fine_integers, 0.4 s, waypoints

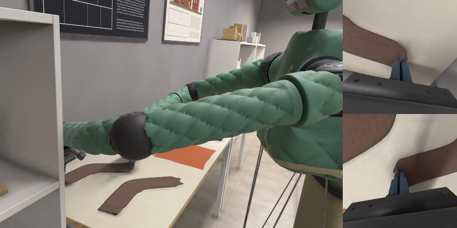R 700 -185 29, 6 0 -100, 99 10 6, 3. L 964 -8 29, 14 -11 -98, 35 94 -5, 4. Base. Camera 494 932 618, 3 -96 -28, -99 -6 8
70027,-18541,2921,20762,23038,639,271,96369,-779,2944,5214,29399,-1210,350,0,0,0

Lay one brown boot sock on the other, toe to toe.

66324,-17447,9650,20328,23513,659,375,92218,1353,9770,4738,29757,-1275,411,13,-5,-1
